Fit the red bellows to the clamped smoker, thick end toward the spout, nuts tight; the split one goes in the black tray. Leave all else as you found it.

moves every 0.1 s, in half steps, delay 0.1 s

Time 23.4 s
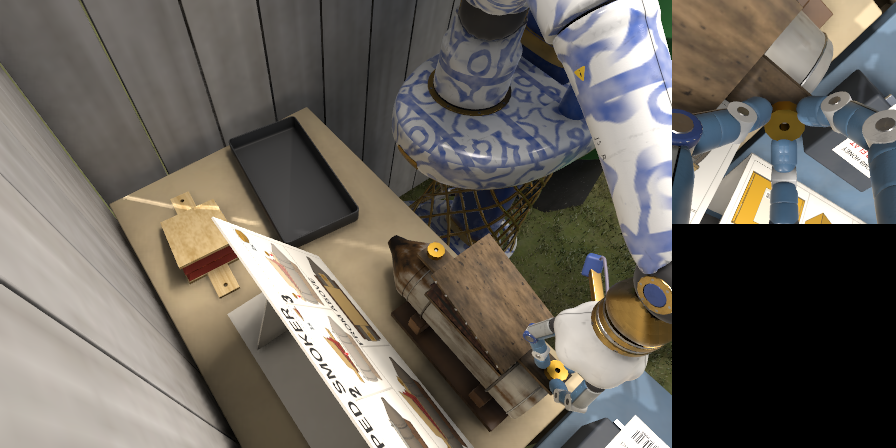C557 R567642287500600500582500442019t500483646i516509645m485509645e546546359

R498496501500386500500
R498496501500386500500i479484485
R498496501500384500500
R498496501500384500500
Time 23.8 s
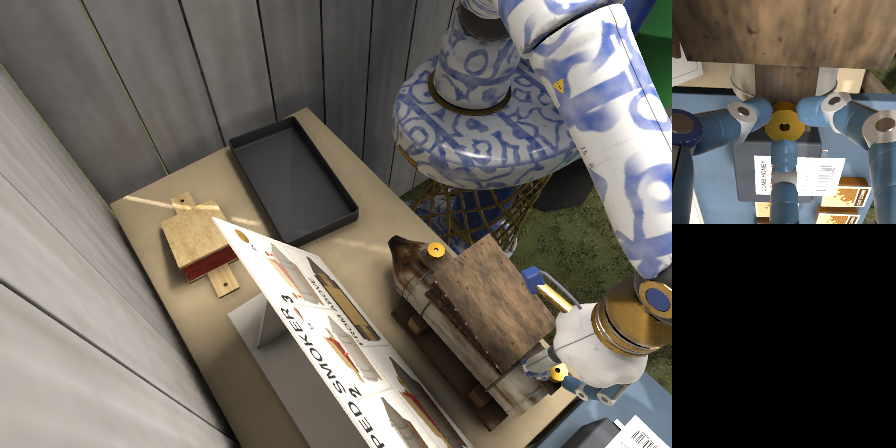C557 R567642287500600500596500526019t500483646i515509645m485509645e540549358

R498496501500386500500e469522497
R498496501500386500500
R498496501500384500500
R498496501498384501500
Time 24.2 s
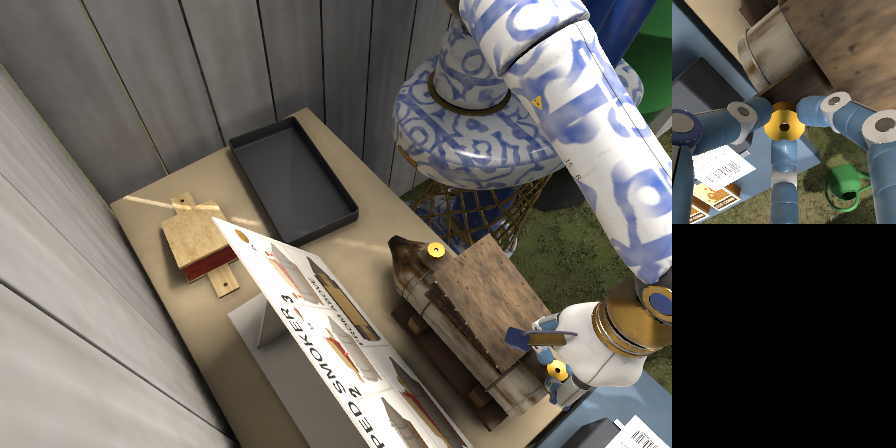C557 R567642287500600501541499591019t500483646i515509645m485509646e534554357

R498496501500386500500
R498496501500394500500t500515492i484488489m518489489
R497496499500434500500t500505498i494496497m507496497
R498496501500484500500t500499500i501500500m500501500
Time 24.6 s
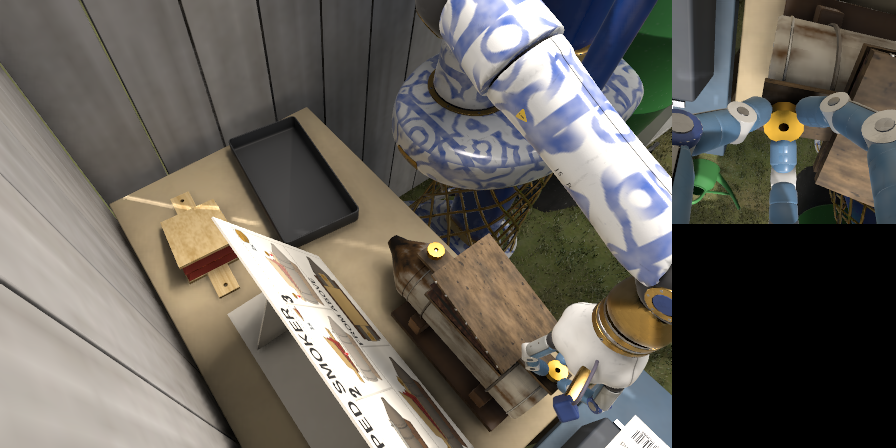C557 R567642287500600500463500593019t500482646i515509645m484508646e530558357

R498496501500546500500t500499500i502500500m500501500
R498498501500594500500t500499499i503501500m500501499
R501498502500612500500t500499499m500500499e517482503
R503500501500616500500t500497500i503502500m498500499
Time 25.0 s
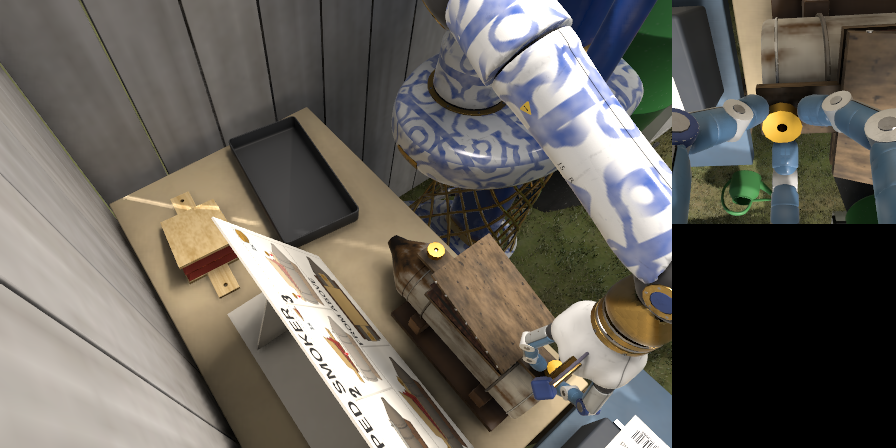C557 R567642287500600500505500600025t500480646i517509645m481512647e531556357

R500500500500616500500t500497500
R500500500499616498500i502501500m498500499
R501500502499616498500t500498500i502501500m499501500
R500498500502616499500i502501501m499501501
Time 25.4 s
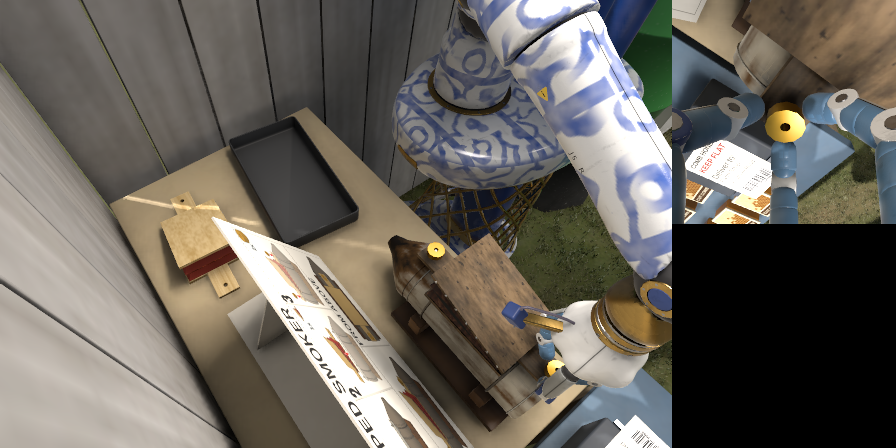C557 R567642287500600500581500559029t500477646i519511645m480511645e536552358

R502498499502614499500t500498501i502501501m499501501
R500500500500614500500
R501498502500616500500m499500500
R501498502502616499500i501501500
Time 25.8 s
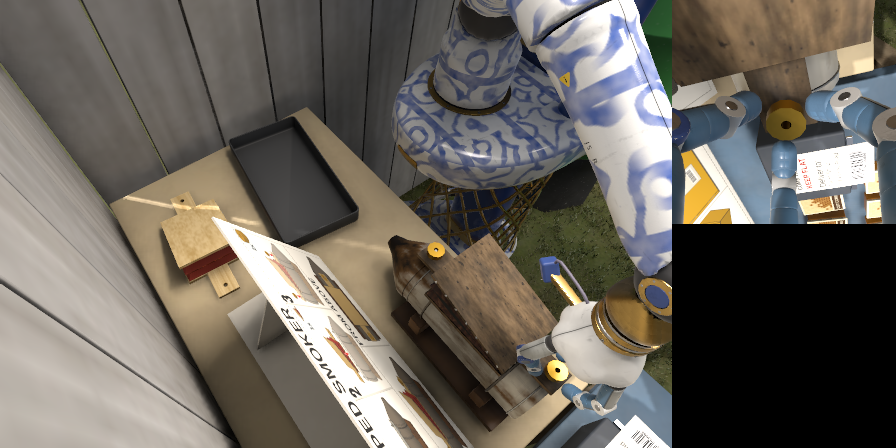C557 R567642287500600500597500475033t500475647i521512646m479512646e542548359

R500500500500616500500
R498500501500614500500
R500498500500614500500
R500500500502616499500
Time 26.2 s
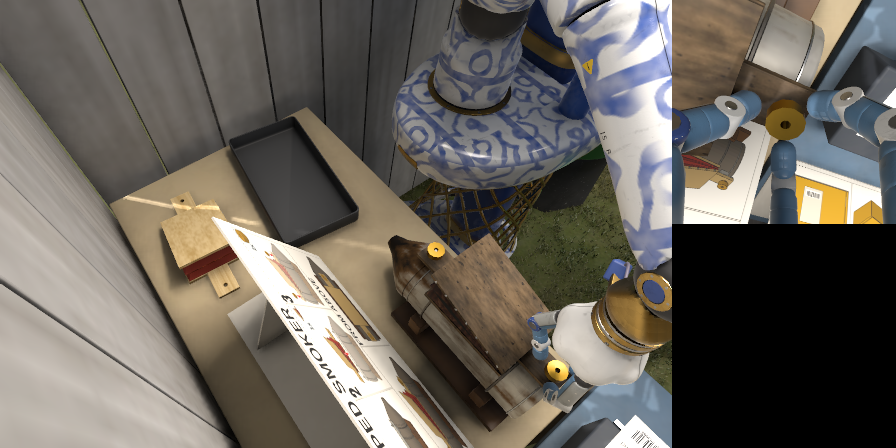C557 R567642287500600500543500409034t500475647i522513646m478512646e549545360

R500500500502616499500
R500498500500614500500
R501498502500614500500
R501500502500616500500
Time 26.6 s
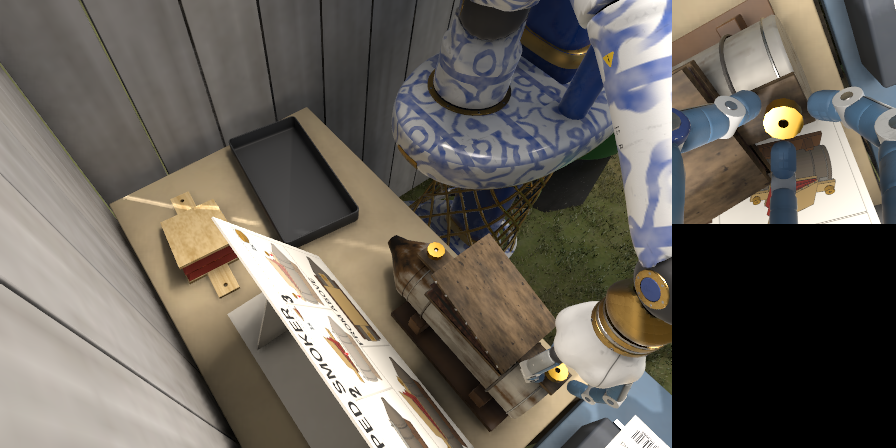C557 R567642287500600500457500410034t500475647i522513646m478512646e555544360

R500500500500616500500e521496503
R500500500500614500500
R500500500500614500500
R500498500500616500500
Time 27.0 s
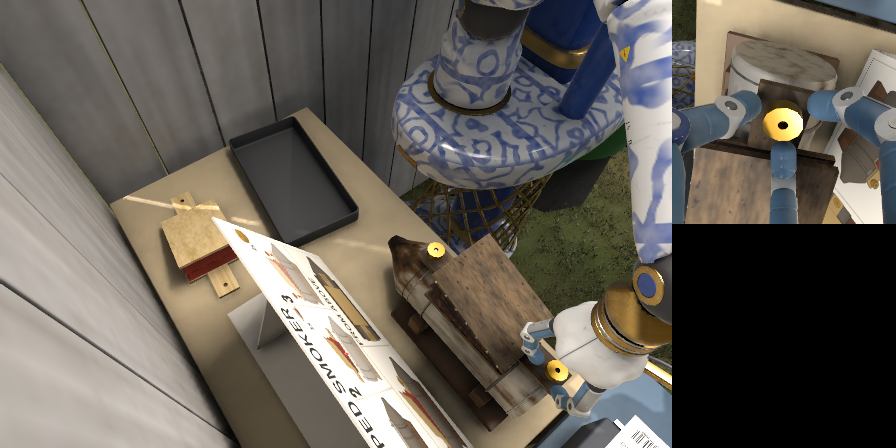C557 R567642287500600500403500476034t500475647i522513646m478512646e560543360

R500498500500616500500
R498500501500616500500
R498500501500614500500
R501500502502614499500t500503500i498499500m502499500
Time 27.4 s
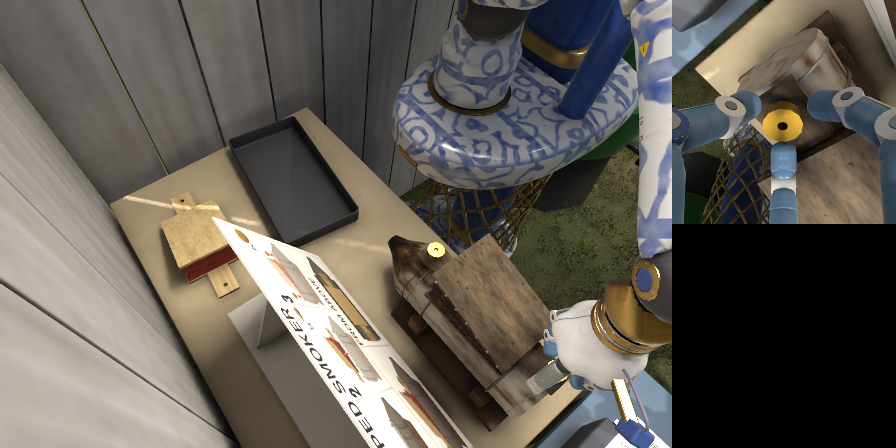C557 R567642287500600500420500560034t500475647i522513646m478512646e567542361

R501500502502616499500t500509500i493496500m507496500
R500500500501608502500t500502499i498499499m502499499
R500500500501566502500t500509496i489494495m511494495
R500500500500522500500t500501500i498498500m503499500
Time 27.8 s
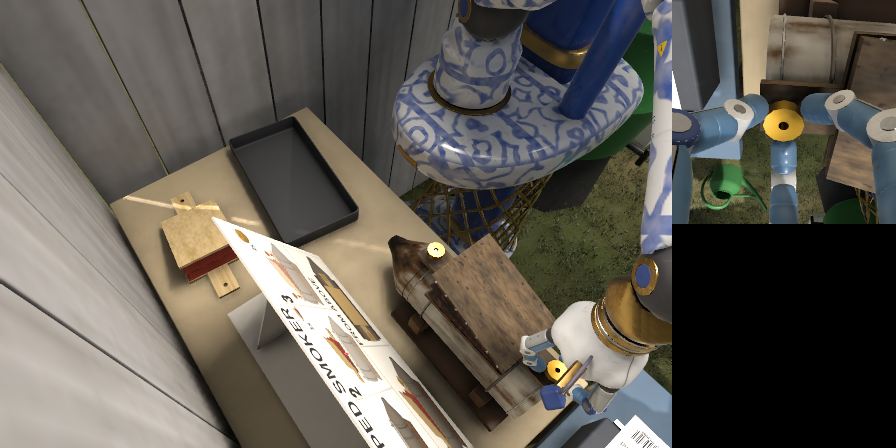C557 R567642287500600500488500599025t500479646i518511646m482510646e573543361

Rt500498501i502501501m499501501
Rt500505498i493496497m507496497
R500500500500492500500t500514493i483490490m518490490
R497500499500452500500
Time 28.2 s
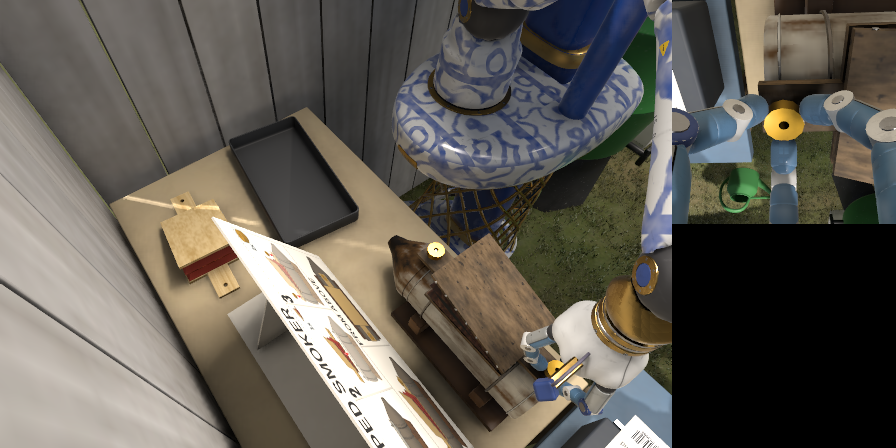C557 R567642287500600500491500600022t500481646i517510645m484509645e574543361

R497498499498408501500t500512494m516491491
R498498501498388501500t500513494i484490491m517491490
R498498501500386500500t500515493i482489489m520490488
R500498500500386500500t500517491i480488487m522489486
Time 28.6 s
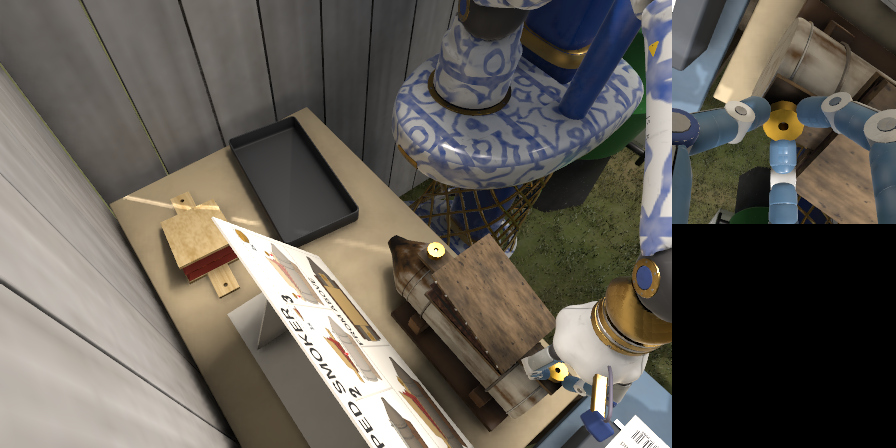C557 R567642287500600500431500572020t500482645i515509645m484508645e570543361

R498498501500386500500t500518490i479488486m522488485
R498498501500386500500
R497496499500386500500m522488486
R497496499499386498500
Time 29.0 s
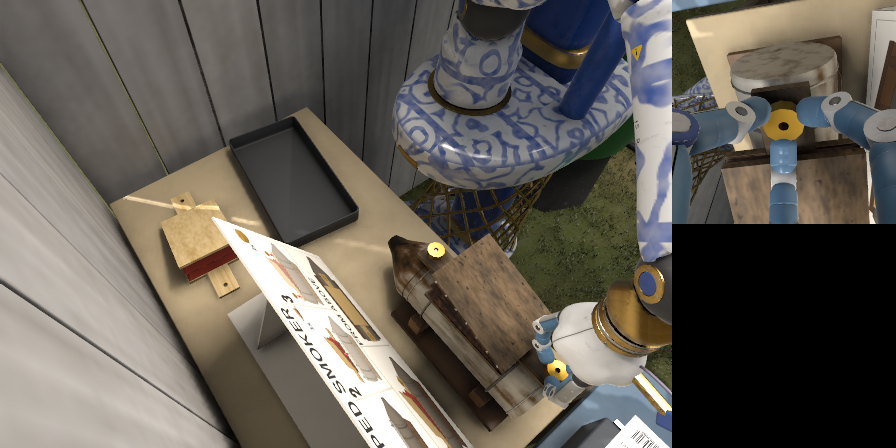C557 R567642287500600501400500494019t500482645i515509645m485508645e564543360

R498496501499386498500
R498496501498386501500
R500496500498388501500
R498496501500388500500
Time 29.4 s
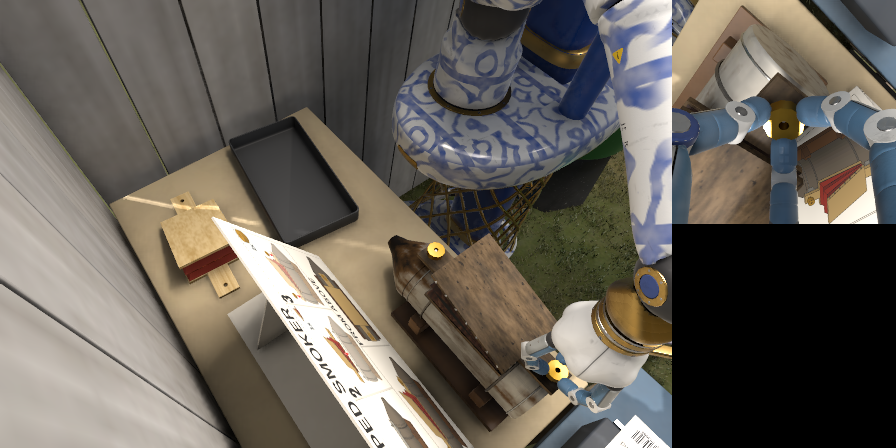C557 R567642287500600500441500420019t500482645i516509645m485509645e558543360

R497496499500386500500
R498496501500386500500
R498496501500386500500
R498496501500388500500
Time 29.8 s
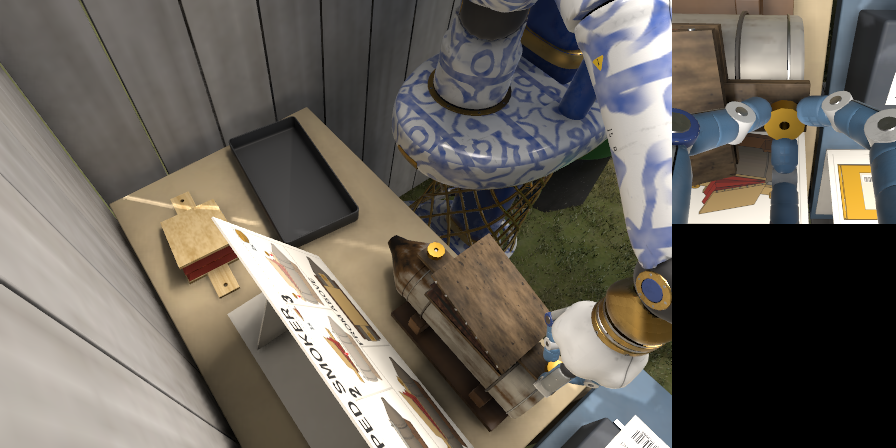C557 R567642287500600500523500403019t500482645i516509645m486509645e552544360

R498496501500388500500
R498496501500386500500
R498496501500386500500
R498496501500386500500t500516491i477487485m521486486
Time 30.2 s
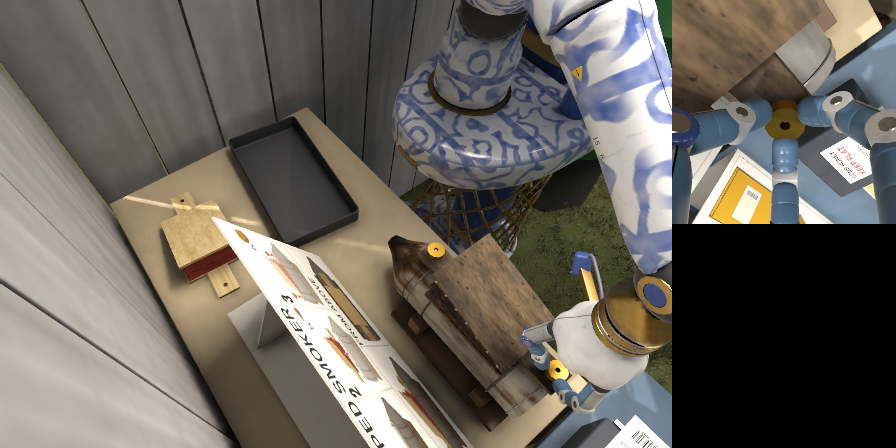C557 R567642287500600500589500454019t500483645i516509645m485509645e546546359

R498496501500386500500
R498496501498386501500
R498496501498386501500
R498496501500386500500
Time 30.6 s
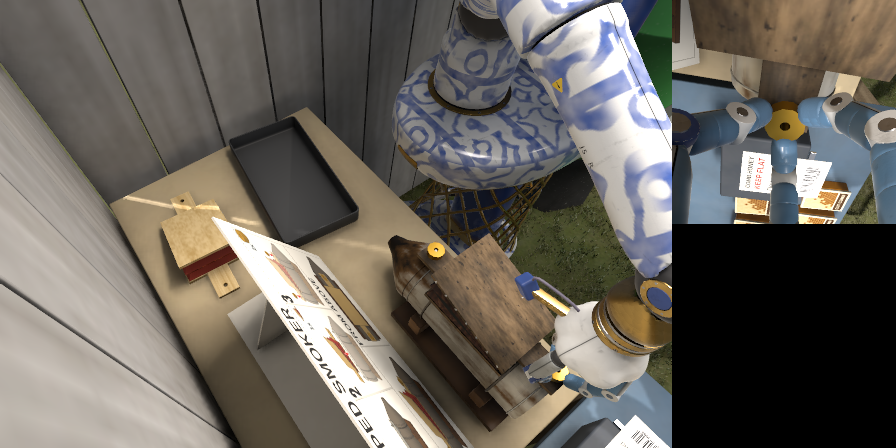C557 R567642287500600500592500539019t500483645i515510645m485509645e540549358

R498496501500388500500
R498496501500388500500
R498496501500386500500
R498498501500386500500
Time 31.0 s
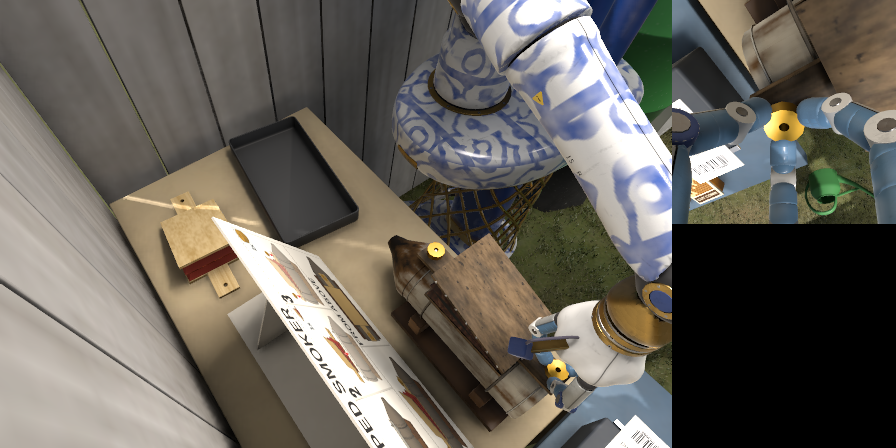C557 R567641287500600500530500595019t500483645i515509645m484509645e534553358

R498498501500394500500
R498492501500434500500t500517492i479487486m523488485
R498486501
R498478501
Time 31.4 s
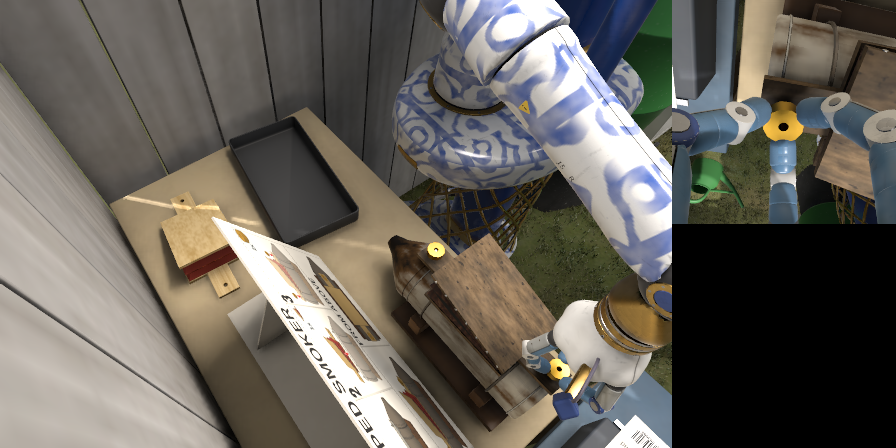C557 R567640287500600500469500595019t500482645i515509645m484508645e530557357

R501474502500500500500e499494506
R501474502e498496504
R500478500
R500486500
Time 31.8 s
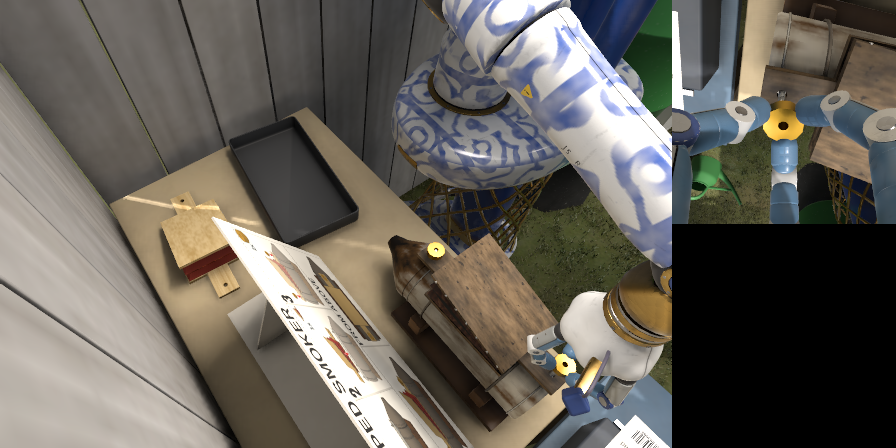C557 R567635287500600500469500595019t500482645i516508645m485509645e530555358

hold
Ri478490486m521487486
hold
hold
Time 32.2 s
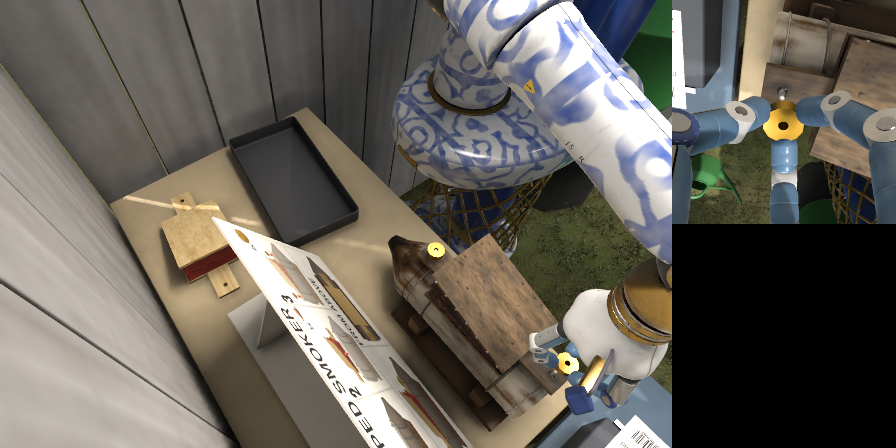C557 R567634287500600500469500595019t500482645i515508645m485509645e530555359

hold
hold
R500502500
hold
hold
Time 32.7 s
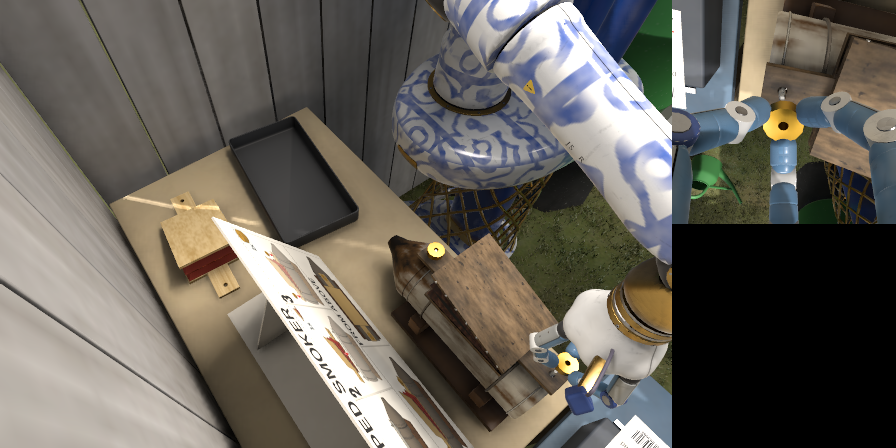C557 R567634287500600500469500595019t500482645i515509645m485508645e530555358

hold
R499480503498506501500
R496460508496512505500
R482442520489520512500
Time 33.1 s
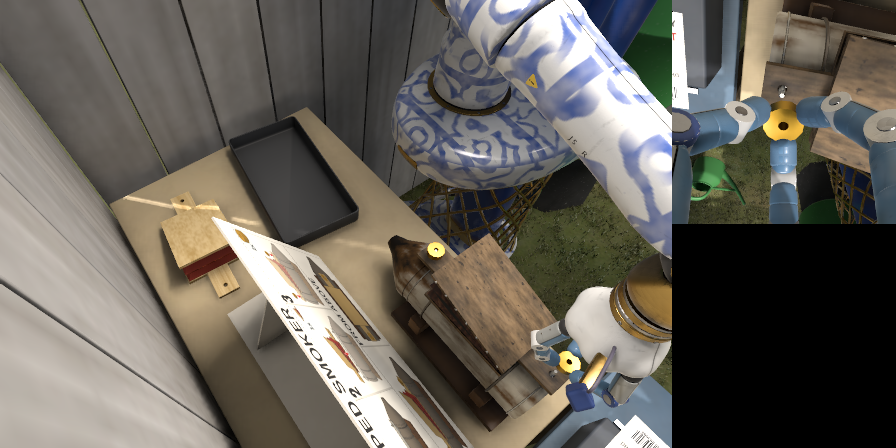C557 R567631287499600499472500596019t500482645i515509645m485508645e531554359

R466430535481530518500
R447434553470538527500
R436450566463544538500
R429468573458550541500
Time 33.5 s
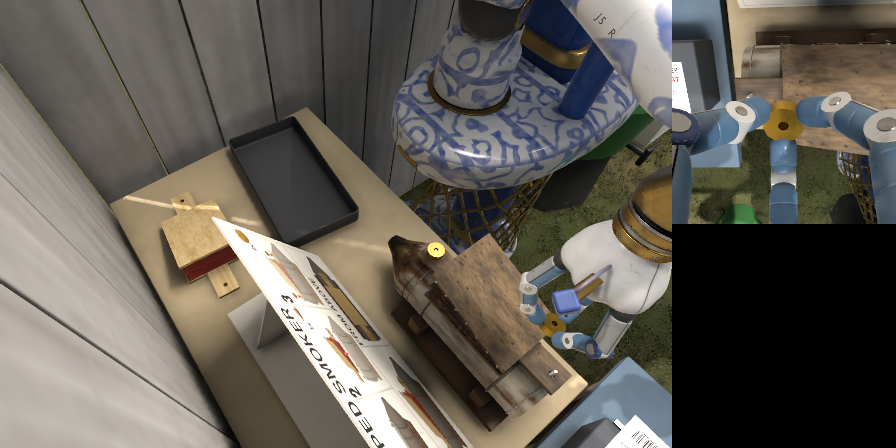C557 R557618296480597483495516599019t500482645i515509645m485508645e533538374

R425480575456554542500
R421488576455554538500
R422492575456554532500
R420500574462556519500
